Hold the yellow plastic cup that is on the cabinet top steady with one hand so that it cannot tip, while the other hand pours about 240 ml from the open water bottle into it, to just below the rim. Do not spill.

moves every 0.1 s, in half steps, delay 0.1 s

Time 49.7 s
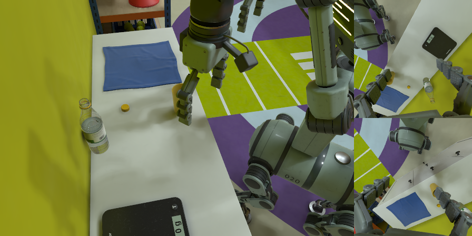C548 R560608451500600500445500417116e632562493 L514598349500600500445500417116e578559401

hold
R494504501498502500500 L491504496496504501500
R484510499494506499500 L478508489489510504500
R472520498491510496500 L459516481482518508500
R464528498485514495500 L444522476475524511500
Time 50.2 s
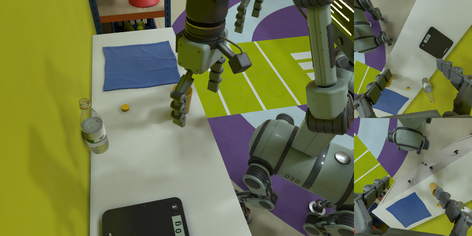C548 R557609450501600497442498419116e630563493 L511599347498600494440494420116e577560401

R453534498481518494500 L434526474467530513500e489512522
R447538499479522492500 L428526473462536515500e492512527
R447540499477522491500 L426526474461540512500e491516531
R446540497477522493500 L425526478459542510500e493518531
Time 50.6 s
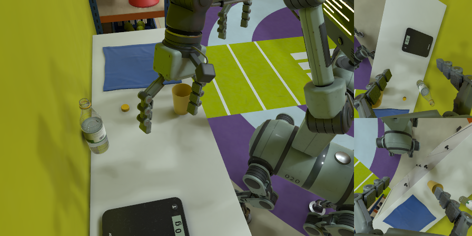C548 R547617450505598482430490429116e621569496 L496605341484595472424470442116e574562406

R446542497475526493500 L428526485457542509500e497518534
R448542495475526493500 L432526492457544509500
R452540496475526493500 L434526501458544507500
R452540494473526492500 L435528507458544507500
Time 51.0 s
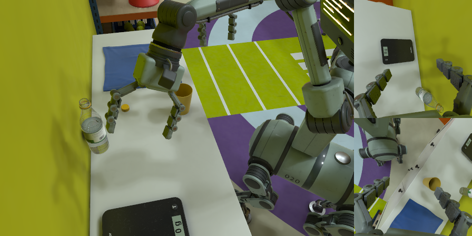C548 R535626449506593463417483446116e612578499 L480611338466581452414453481116e572566412

R454538494473526492500 L437530515458546505500
R458538493473526490500e479538520 L442532525458546505500
R462536494473526490500 L448534534458546505500
R465534493475526493500 L452536543458546504500
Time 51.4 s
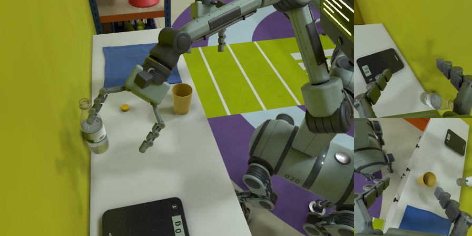C548 R525635448503582443407481468116e606588504 L466618342445562445417451527116e573570419

R467532493475528493500 L456540552458546504500
R469532491473528492500 L463544558458548504500
R473532492473526492500 L470548565460548504500
R477530493473526492500 L476552575462546506500
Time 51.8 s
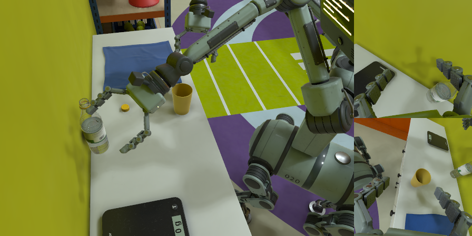C548 R518642446495569428402484492116e604596510 L457627354424543451436465568116e574571422

R479528492473526490500 L484556578464546507500e490518518
R481528492473526490500 L491558580466546505500
R486526491477524493500 L498554575471540504500
R491522492479522494500e511520525 L506548569476534505500
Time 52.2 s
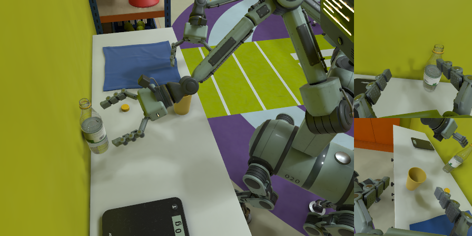C548 R513649444483554418401492514116e604605518 L454640372409528471466485593116e572575426

R493516494481518494500e510518520 L508540557482528506500
R495512495487514495500e508520518 L507532542487522505500
R496510497491510496500e507514514 L506524532489516502500
R501506496492506498500 L504516521494510501500
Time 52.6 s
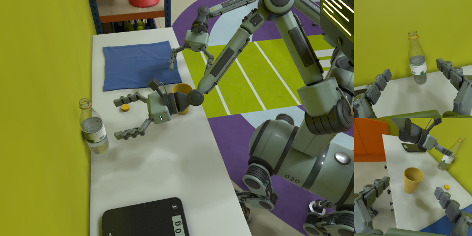C548 R512652443475545414404498528116e606610523 L456648383403522486485498599116e569583432

R500504498496504499500 L502510511496506501500
L501504504
hold
R500498500
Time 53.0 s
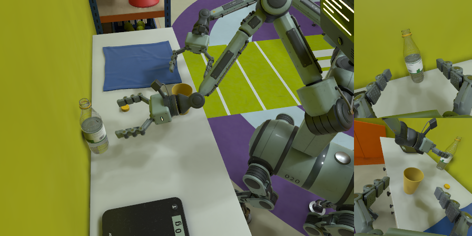C548 R512653443473542414405500530116e607611524 L457650386403521489489500599116e569585434

hold
R498510491 L490510498
R492528478 L475524495
R485546462 L457540493
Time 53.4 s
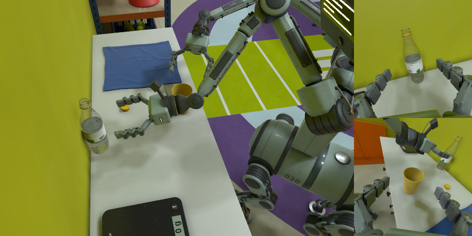C548 R511655441473543414405500530116e606611524 L455651385403521489489500599116e568585434

R482558449 L442546492
R483554445 L440542492
R484544448 L444532492
R488530459 L454518494
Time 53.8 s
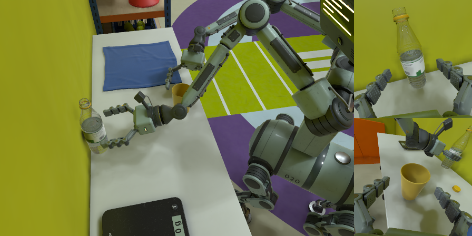C548 R507666430473542414405500530116e600618519 L443661384403521489489500599116e556594432

R492518470 L468510497
R495508483 L482504498
hold
R500500500 L500500500
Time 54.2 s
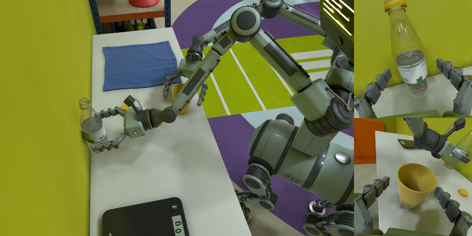C548 R506670424473543414405500530116e596622515 L436663383403521489489500599116e551598429

R500500502
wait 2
R500500500498500500460 L500500500502500500460
R500500500498500500460 L500500500502500500460
R500500500500500500460e499492496 L500500500500500500460
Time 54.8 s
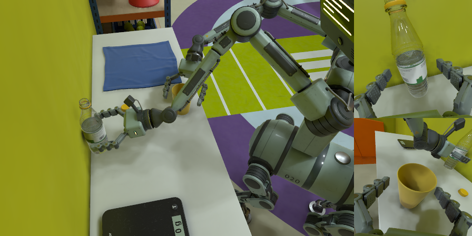C548 R506670424473542413405500530116e596622515 L436663383403521489489500599116e550598429

R500500500
hold
R500500500500500500460 L500500500500500500460
R500500500500500500460 L500500500500500500460
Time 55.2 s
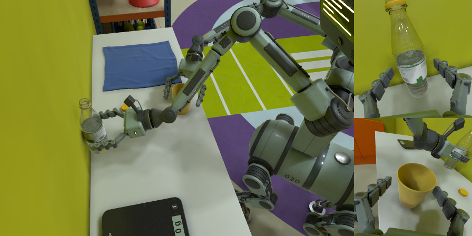C548 R506670425473542413405500530103e596621514 L436663383403521489489500599100e550598429

R500500500500500500472 L500500500500500500466
hold
hold
hold
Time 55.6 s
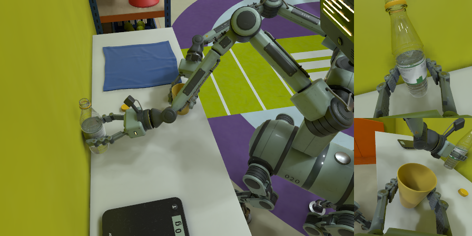C548 R506670425473542413405500530065e596621514 L436663383403521489489500599063e550598429

hold
L500496500
L505478503
L513462507496502501500e522470501
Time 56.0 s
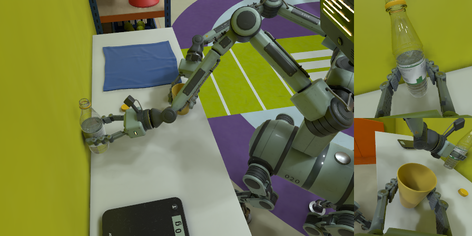C548 R506670425473542413405500530065e596621514 L436663383403521489489500599059e551598429

L521460508485510505500
L524472511476516509500
L526480514473518511500
L530482514473518511500
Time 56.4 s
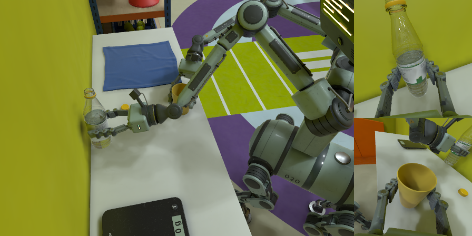C548 R506670425473542413405500530065e596621514 L441656385402517494496510599059e555595431

L534484515473520513500
L537488518471520512500
L539492518471518510500
L541492519471518510500
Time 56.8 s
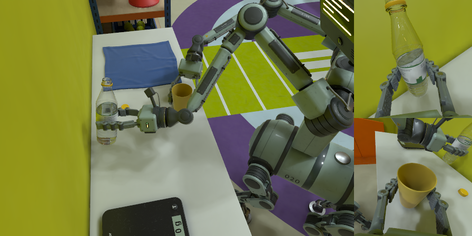C548 R506670425473542413405500530065e596621514 L448653388401508506509531595059e557600436

L541496521473518511500e503520513
L543498521473520511500e499508504
L543500519471520510500e496498497
L543502519471520510500e493494492
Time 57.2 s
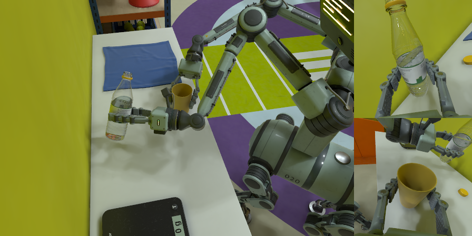C548 R506670425473542413405500530065e596621514 L458652393402503519518552584059e558604440

L543504521473520513500e491498492
L541506521473518513500e492508498
L539508518471518510500e492508498
L537508518471520510500e489506494
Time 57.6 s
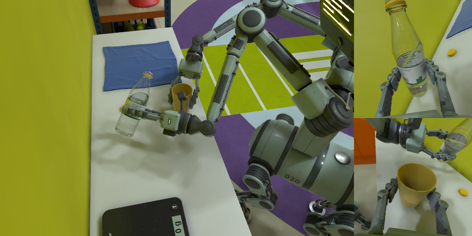C548 R506670425473542413405500530065e596621514 L468653397406500533524570567059e557604439

L535512518471520510500e487514495
L531514517471520510500e485514495
L527514516473520511500e484506490
L524514513473518511500e482502486
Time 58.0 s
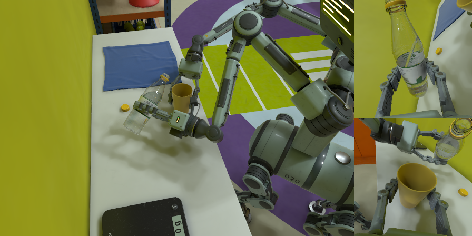C548 R506670425473542413405500530065e596621514 L476656402412502547526585546059e555606438

L516512510476516509500e483496484
L511510506480512506500e487492483
L507506506487510505500e491492486
L504504503491506504500e492494488
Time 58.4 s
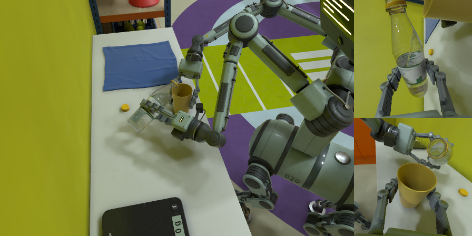C548 R506670425473542413405500530065e596621514 L480659404418506556525593526059e552606435

hold
hold
hold
hold
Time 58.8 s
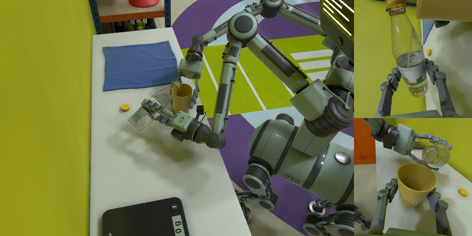C548 R506670425473542413405500530065e596621514 L480659404419507558524595522059e550605434

hold
L500492500494502507500e498488491
L500484500487502512500e501478486
L498480498485502515500e503488495
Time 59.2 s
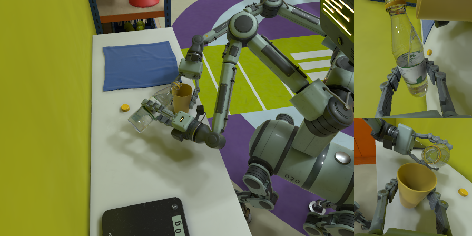C548 R506670425473542413405500530065e596621514 L480659404419506559522596520059e550604433

L498480498482500519500e505500505
L498478500481500521500e504494501
L500478500484500517500e504482493
L500486498492500511500e502486492
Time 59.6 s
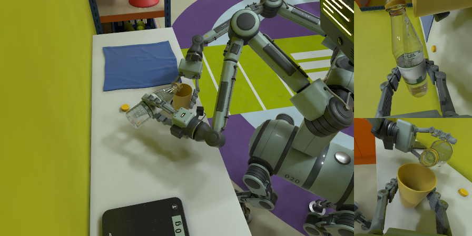C548 R506670425473542413405500530065e596621514 L480654404419503559508599507059e551602433

Le500496498
L500498500500500502500
L500496500
L500496500498500502500
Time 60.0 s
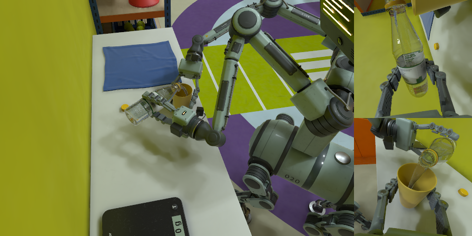C548 R506670425473542413405500530065e596621514 L480653404419501559503600503059e551600432

hold
L500498500
L500496500500500502500
hold
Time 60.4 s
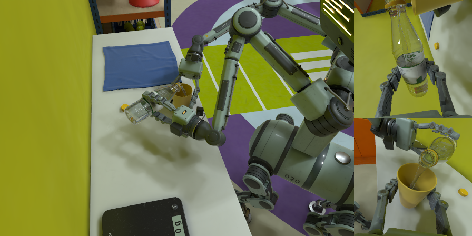C548 R506670425473542413405500530065e596621514 L480652404419501559503600502059e552600432

hold
L500496500498500502500
hold
hold
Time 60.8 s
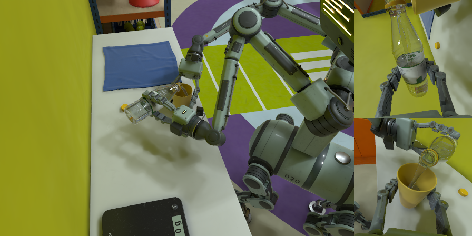C548 R506670425473542413405500530065e596621514 L480652404419501559501600501059e552600433

L502496500500500502500
hold
hold
L500496500498500502500e501490494
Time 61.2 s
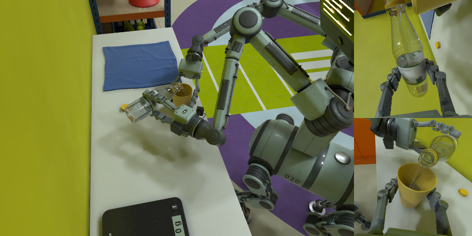C548 R506670425473542413405500530065e596621514 L480651404419501559501600500059e552600433

Le501482488
Le499482485
L500498500500500502500e499484487
L500496502e501490494
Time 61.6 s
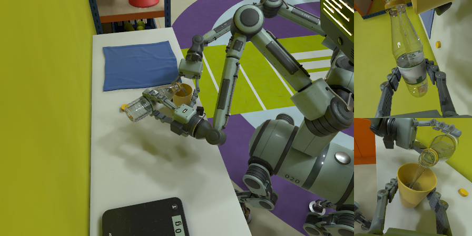C548 R506670425473542413405500530065e596621514 L480651404419501558500600499059e552598431

Le502496498
L500496500498500502500
hold
L502498500
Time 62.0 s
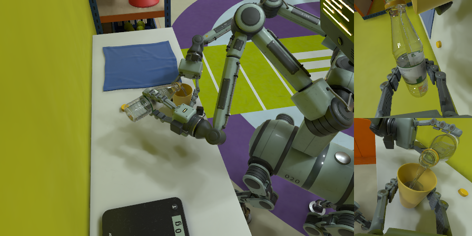C548 R506670425473542413405500530066e596621514 L480650404419500558498600498059e552596430

L502498500500500502500
L500496500
hold
L500496500498500502500
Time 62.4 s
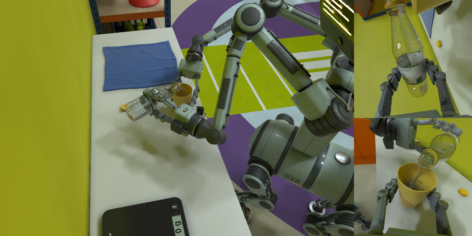C548 R506670425473542413405500530066e596621514 L480650404419500558497600497059e552597430

hold
L500498500
L500498500500500502500
L500496500
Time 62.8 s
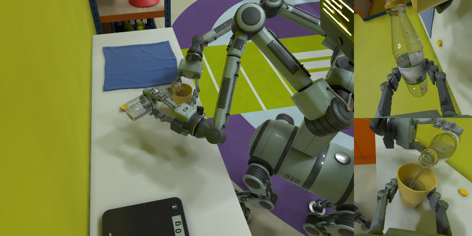C548 R506670425473542413405500530066e596621514 L480650404419500558497600496059e553597431

hold
L502496502498500502500
hold
L500498500
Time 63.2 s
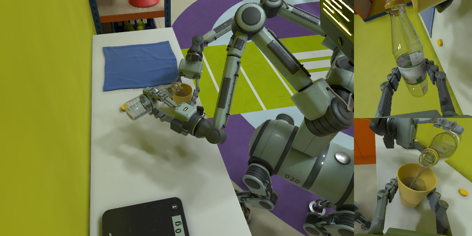C548 R506670425473542413405500530066e596621514 L480649404419499558495600495059e553597431

L500498500500500502500
L500496500
hold
hold
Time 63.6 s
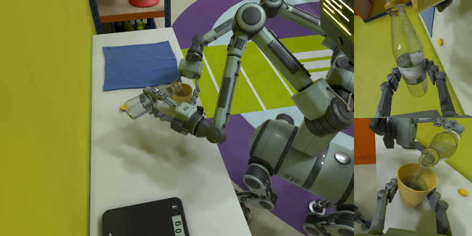C548 R506670425473542413405500530066e596621514 L480649404419499558494600494059e553597431

hold
hold
L500498500498500502500
L502498500497500504500
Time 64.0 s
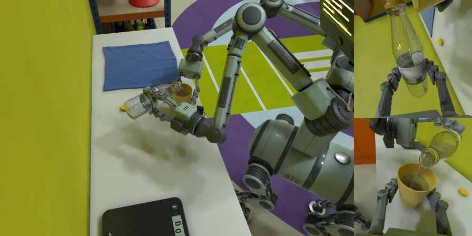C548 R506670425473542413405500530066e596621514 L480648404419499558494600494059e553597431

L502498500497500504500
L500498500
hold
L500498500
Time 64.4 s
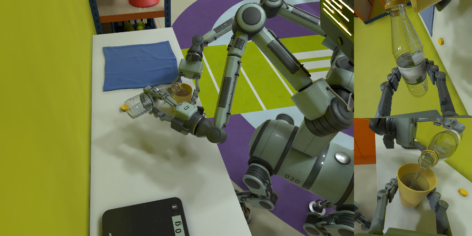C548 R506670425473542413405500530066e596621514 L480648404419498558492599492059e553597432

L500496500500500502500e500490492
L500496500498500502500e501484488
Le499482485
L502498500
